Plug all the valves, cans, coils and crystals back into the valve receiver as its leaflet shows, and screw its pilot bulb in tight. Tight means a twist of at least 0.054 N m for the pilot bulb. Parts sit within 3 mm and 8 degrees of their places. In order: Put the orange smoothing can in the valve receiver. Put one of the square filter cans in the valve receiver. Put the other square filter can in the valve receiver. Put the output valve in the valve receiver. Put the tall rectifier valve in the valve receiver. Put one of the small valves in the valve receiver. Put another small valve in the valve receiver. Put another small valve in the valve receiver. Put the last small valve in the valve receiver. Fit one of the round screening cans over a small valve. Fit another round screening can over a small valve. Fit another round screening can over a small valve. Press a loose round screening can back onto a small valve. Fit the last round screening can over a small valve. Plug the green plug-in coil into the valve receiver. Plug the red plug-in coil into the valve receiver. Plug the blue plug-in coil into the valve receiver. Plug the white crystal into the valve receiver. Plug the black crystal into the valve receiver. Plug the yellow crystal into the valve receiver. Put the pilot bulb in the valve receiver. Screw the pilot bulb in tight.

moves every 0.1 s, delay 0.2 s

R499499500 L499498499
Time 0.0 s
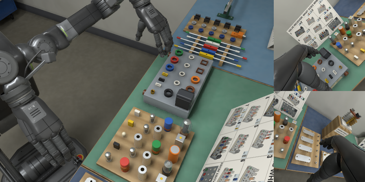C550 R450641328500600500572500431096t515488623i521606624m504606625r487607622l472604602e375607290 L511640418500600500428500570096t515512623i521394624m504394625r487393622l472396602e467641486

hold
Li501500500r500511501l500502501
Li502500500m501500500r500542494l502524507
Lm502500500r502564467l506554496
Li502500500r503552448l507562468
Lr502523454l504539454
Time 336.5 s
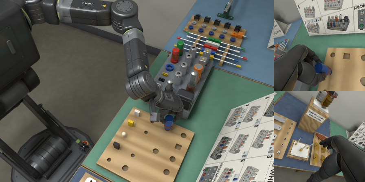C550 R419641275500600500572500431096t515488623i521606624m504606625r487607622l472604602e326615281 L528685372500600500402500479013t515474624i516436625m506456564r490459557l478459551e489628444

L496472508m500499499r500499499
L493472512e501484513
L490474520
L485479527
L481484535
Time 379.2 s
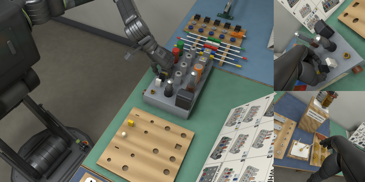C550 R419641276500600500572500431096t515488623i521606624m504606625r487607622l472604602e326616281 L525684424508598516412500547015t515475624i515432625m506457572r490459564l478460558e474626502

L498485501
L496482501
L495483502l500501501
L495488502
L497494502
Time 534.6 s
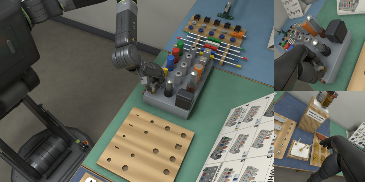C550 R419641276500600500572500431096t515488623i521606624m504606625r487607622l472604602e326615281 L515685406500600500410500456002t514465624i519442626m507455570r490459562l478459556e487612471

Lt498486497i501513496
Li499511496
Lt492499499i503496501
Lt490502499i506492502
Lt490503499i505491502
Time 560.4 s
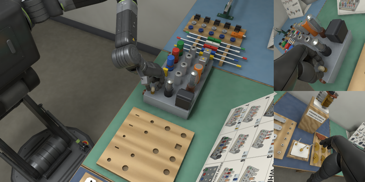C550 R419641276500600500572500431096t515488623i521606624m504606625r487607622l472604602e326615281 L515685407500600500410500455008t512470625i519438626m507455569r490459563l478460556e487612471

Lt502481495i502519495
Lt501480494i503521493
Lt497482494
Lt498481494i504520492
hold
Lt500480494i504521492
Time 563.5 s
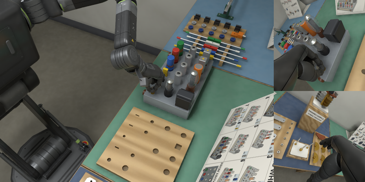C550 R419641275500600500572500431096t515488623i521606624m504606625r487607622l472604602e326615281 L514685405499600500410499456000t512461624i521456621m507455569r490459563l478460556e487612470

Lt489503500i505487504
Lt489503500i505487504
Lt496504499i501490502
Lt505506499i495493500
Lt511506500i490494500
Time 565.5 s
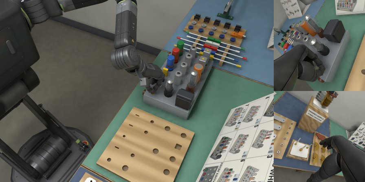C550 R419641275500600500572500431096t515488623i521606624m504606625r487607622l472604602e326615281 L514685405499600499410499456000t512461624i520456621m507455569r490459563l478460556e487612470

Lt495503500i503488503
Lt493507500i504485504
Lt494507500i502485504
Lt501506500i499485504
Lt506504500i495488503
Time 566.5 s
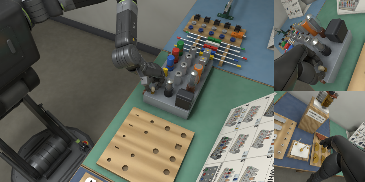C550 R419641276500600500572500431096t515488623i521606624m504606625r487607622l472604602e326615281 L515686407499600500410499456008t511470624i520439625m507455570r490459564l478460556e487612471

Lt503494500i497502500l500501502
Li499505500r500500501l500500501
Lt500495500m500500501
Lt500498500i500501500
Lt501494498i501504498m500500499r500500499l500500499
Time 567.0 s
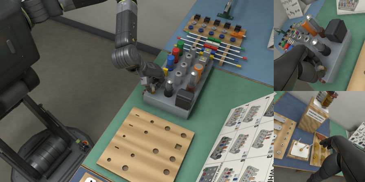C550 R419641276500600500572500431096t515488623i521606624m504606625r487607622l472604602e326615281 L515685407499600500410499456003t515466625i515440626m506456574r490460566l479461560e487612471

Lt501490497i501509497m500500497r500500497l500500497
Lt502488496i502510496l501500497
Lt501488496i502510497m500500497r500500497
Lm500500497r500500497l501499497
Lm500500497
Li501510497m500500497r500500497
Lm500500497r500500497l500500498
hold
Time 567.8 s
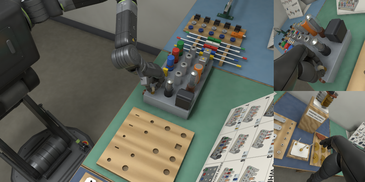C550 R419641276500600500572500431096t515488623i521606624m504606625r487607622l472604602e326615281 L515686407499600500410499456002t515465624i516440625m506456569r490460561l479460554e487612471

Lm500500497r500499497l500500498
hold
hold
Lm500499497r499499499l500499499
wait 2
Lr500499499l500499499
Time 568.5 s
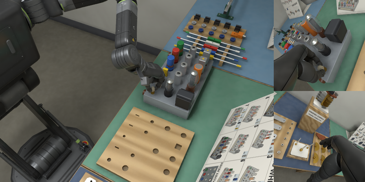C550 R419641276500600500572500431096t515488623i521606624m504606625r487607622l472604602e326615281 L515686407499600500410499456002t515465624i516441625m506455564r490459557l479459552e487612471

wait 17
Lt502485495i502514495r500499500
Lt502484495
Li502515495
L500499500500502500500
L500499500500504500500
L500499501500506500500
L500499501500506500500
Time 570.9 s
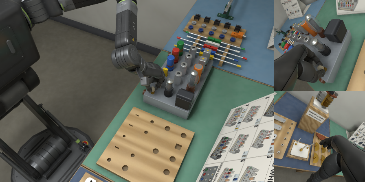C550 R419641276500600500572500431096t515488623i521606624m504606625r487607622l472604602e326615281 L515686407499600500409499458002t515465624i516441625m506455562r490457556l478458551e487612471

L500499501500506500500t502486495i502512495e498495505
L500499501500506500500t501491497i501507497r500500499e498495504
Re500499500 Lt501492498i501506498m500500501l500500501e499498503
Lt500492498r500500501
hold
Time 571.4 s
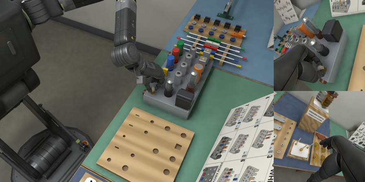C550 R419641276500600500572500431096t515488623i521606624m504606625r487607622l472604602e326616281 L515686407499600500406499467003t516465624i516440625m506455563r490457556l478458551e486611473

Lm500500501
Lt500490497
Lt500491497
hold
Lt500492498
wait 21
Lt499492497r500501500
hold
hold
hold
hold
hold
hold
hold
L499499501500502500500
L499499501499505500500
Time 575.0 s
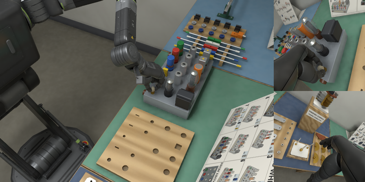C550 R419641276500600500572500431096t515488623i521606624m504606625r487607622l472604602e326615281 L515686407499600500406499467003t515466624i516441625m506455564r490458557l478458552e486611473

L500499501499506500500
L500499501500506500500
L500499501500506500500
L500499501500505500500
L500499501500504500500
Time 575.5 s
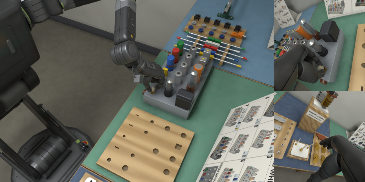C550 R419641276500600500572500431096t515488623i521606624m504606625r487607622l472604602e326615281 L515686407499600500403499475003t515465624i516441625m506455564r490458557l478458552e486611476

hold
hold
hold
hold
hold
hold
hold
hold
hold
hold
hold
Lt498492498
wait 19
Li502508498
Li501507498
hold
Lt498492498
Li501507498
hold
hold
hold
Lt498491497i501508497
Lt498489497i501509497r500499499
Lt499488496i502511496m500500499
Lt499486495i502512495
L500499502t499483494i503516494
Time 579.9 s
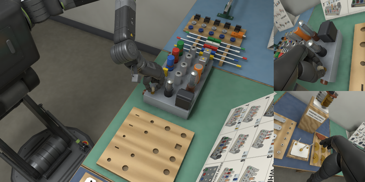C550 R419641276500600500572500431096t515488623i521606624m504606625r487607622l472604602e326615281 L515686407499600500402499479002t515465624i516441625m507455563r490457556l478458551e486612476

L500499502500501500500t499480492i503518492
L500499502500502500500i503518493l500500499
L500499502500503500500
L500498503
L500498503500502500500
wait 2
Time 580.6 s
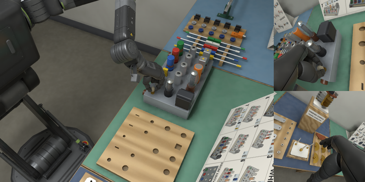C550 R419641275500600500572500431096t515488623i521606624m504606625r487607622l472604602e326615281 L515686407499600500402499482001t515464624i516442625m507455563r490457556l478458551e485612477

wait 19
L500498502500501500500
L500498502500503500500
L500498502499504499500
L500498502499505499500
hold
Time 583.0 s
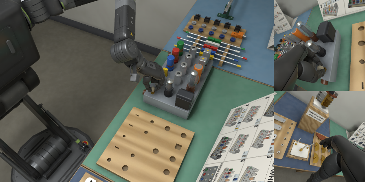C550 R419641275500600500572500431096t515488623i521606624m504606625r487607622l472604602e326615281 L515686407499600500401499485001t515464624i516442625m507455563r490457556l478458551e485612478

hold
hold
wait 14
Lt497481492i504519492
hold
hold
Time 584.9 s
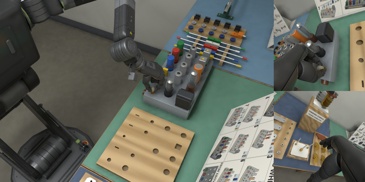C550 R419641275500600500572500431096t515488623i521606624m504606625r487607622l472604602e326615281 L515686407500600500401500488001t516464624i516442625m507455563r490457556l478458551e485612479

Li500516493
hold
Lt500480493i499514494
hold
L500498504
Lt502480493
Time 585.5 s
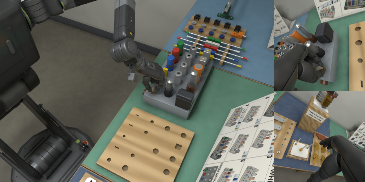C550 R419641275500600500572500431096t515488623i521606624m504606625r487607622l472604602e326615281 L515686406500600499401500489000t513464624i517444624m507455563r490457556l478458551e485612479

hold
hold
hold
Lt503480492
hold
hold
hold
Lt504480492
hold
hold
hold
hold
hold
hold
Lt505480492
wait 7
Lt506480492i501514494
hold
hold
hold
hold
Lt500482493
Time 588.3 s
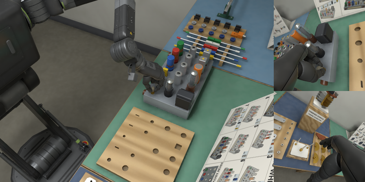C550 R419641275500600500572500431096t515488623i521606624m504606625r487607622l472604602e326615281 L515686406500600499401500489000t518463624i516443624m507455563r490457556l478458551e485612479

L499499501500500500500
hold
Lt497483493
hold
Lt497485494
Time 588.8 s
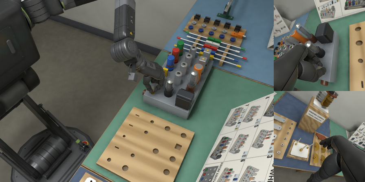C550 R419641275500600500572500431096t515488623i521606624m504606625r487607622l472604602e326615281 L515686406500600499401500488000t520461623i516443624m507455563r490457556l478458551e485612479

Lt499493498i501507498
Lt501500500i500499500
Lt501501500i500499500
Lt500502500i500498500
Lt499502500
Lt499504500i500497500
Lt496508500i499493500m500502503r500502503l501502504
Lt495509500m500503505r500503504l500501503
Lt496505500i499497500m500500506r500502507l501502506
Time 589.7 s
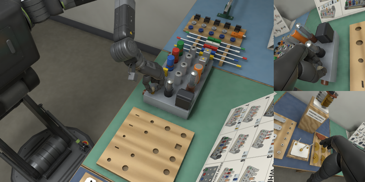C550 R419641276500600500572500431096t515488623i521606624m504606625r487607622l472604602e326615281 L515686406500600500401500488004t521466624i516439625m507455563r490457556l478458551e485612479

Lm500500504l500501503
Lt499500500m500500503r500500504l500500502
Lm500500502l500500502
Lm500500502r500500502
Lm500500502r500500502l501501503
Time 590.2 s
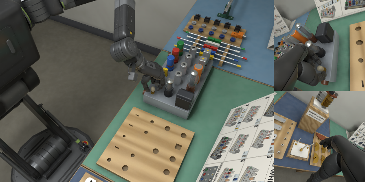C550 R419641276500600500572500431096t515488623i521606624m504606625r487607622l472604602e326615281 L515685406500600499401500488012t516472624i515434625m507457570r490460564l478460557e485612479

Lm500500502
L500499501m500500502
L499499503m500500502
L499499504
L499499504m499499502
L499499503
hold
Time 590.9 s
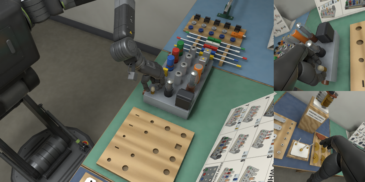C550 R419641276500600500572500431096t515488623i521606624m504606625r487607622l472604602e326615281 L515685407500600499401500488011t516472624i515434625m507457573r490460566l479461559e485612480

hold
hold
L500499500
hold
L500500499
L500500499
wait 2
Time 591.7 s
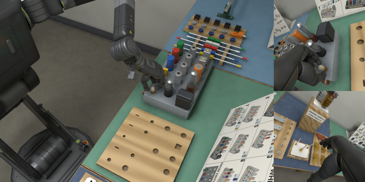C550 R419641276500600500572500431096t515488623i521606624m504606625r487607622l472604602e326615281 L515686407500600499401500488012t516472624i515434625m506457574r490460566l479461559e485612480

hold
Lt499496500i500503500
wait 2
Lt500497500i500503500
Lt500497500i500503500
Li500503500
Lt500497500i500504500
Lt500501500i500499500
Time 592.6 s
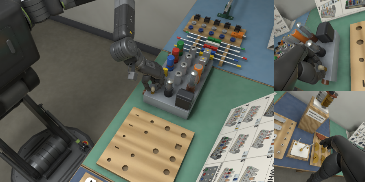C550 R419641276500600500572500431096t515488623i521606624m504606625r487607622l472604602e326615281 L515686407500600499401500488004t515467624i515439625m506456574r490460566l479461559e485612480

Lt501496499i501504499m500500499r500500499l500500499
Lt501492497i501508497m500500497r500500497l500500498
Lt501490497i501509497l501500497
Li501509497m500500497r500500497
Lm500500497r500500497l501499497
Lm500500497
Lm500500497r500500497l500500498
Lm500500497r500500497l500500498
hold
Lm500500497r500499497l500499498
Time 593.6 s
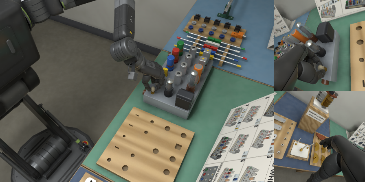C550 R419641276500600500572500431096t515488623i521606624m504606625r487607622l472604602e326615281 L515686407500600499401500488003t515466624i516441625m506456569r490460560l479461554e485612480

hold
Lm500500497
hold
Lm500499498r499499499l500499499
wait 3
Lr500499499l500499500
hold
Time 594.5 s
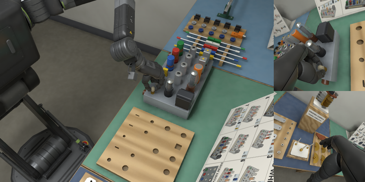C550 R419641276500600500572500431096t515488623i521606624m504606625r487607622l472604602e326615281 L515686407500600499401500488003t515466624i516441625m506455563r490457556l478458551e485612480

hold
L500499501500501500500
L500499501500503500500
L500498501500504500500
L500498502500503500500
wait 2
L499499501500500500500
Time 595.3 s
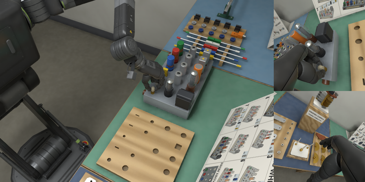C550 R419641276500600500572500431096t515488623i521606624m504606625r487607622l472604602e326615281 L515686407500600500400499493003t516466624i516441625m506455563r490457556l478458551e484612481

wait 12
Lt500488497i502510497
Lt500482494i503516494
Li503517493
Lt500482493i502518493
Li503518493
hold
L500498502500502500500
L500498502500504500500
L501498501500504500500
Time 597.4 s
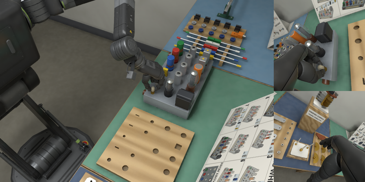C550 R419641276500600500572500431096t515488623i521606624m504606625r487607622l472604602e326615281 L515686407499600500400499493002t515465624i517441625m506455563r490457556l478458551e484612481

L501498501500504500500
L501498501500504500500
L500498501500505500500
L500498501500505500500t502481493
L500498501500505500500
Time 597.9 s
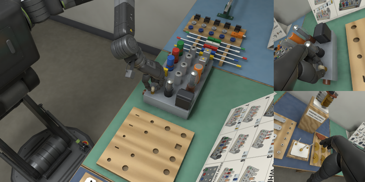C550 R419641276500600500572500431096t515488623i521606624m504606625r487607622l472604602e326615281 L515686407499600500400499500002t515465624i518441625m506455563r490457556l478458551e483613483

hold
hold
hold
hold
hold
hold
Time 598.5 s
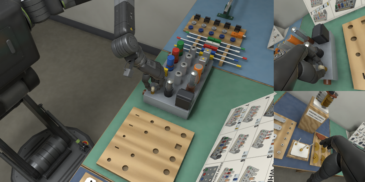C550 R419641276500600500572500431096t515488623i521606624m504606625r487607622l472604602e326615281 L515686408499600500400499505002t516465624i518441625m506455563r490457556l478458551e483613484

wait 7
L500498501499501500500
L500498501499503500500
L500499502500504500500t503481493
L500499501500504500500
hold
hold
Lt502485495i500512496m500500499
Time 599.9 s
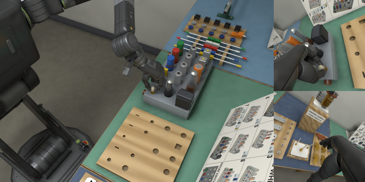C550 R419641276500600500572500431096t515488623i521606624m504606625r487607622l472604602e326615281 L515686408499600500401499510002t517465624i518442625m506455563r490457556l478458551e482613486

Lt501492497i499506498
Lt501491497i499507498
Lt501488497i501509497
hold
hold
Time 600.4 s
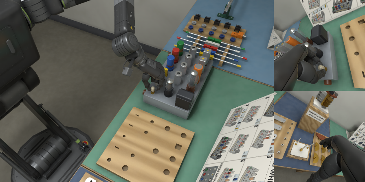C550 R419641276500600500572500431096t515488623i521606624m504606625r487607622l472604602e326615281 L515685408499600500401499510003t517466624i516441625m506455562r490457556l478458551e482613486

Lt501486495i501511496
Lt501485495i502513496
Lt501484494i502514495
L500499502t502482493i503516494
Lt501481492i503517493
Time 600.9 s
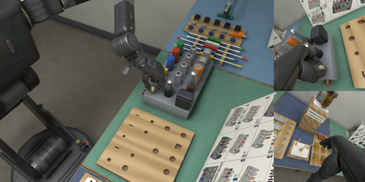C550 R419641276500600500572500431096t515488623i521606624m504606625r487607622l472604602e326615281 L515685408499600500401499510002t517465624i516441625m506455562r490457556l478458551e482613486

L500499501500501500500t501481493
L500499501500502500500
L500499501500503500500
L500499501500504500500
hold
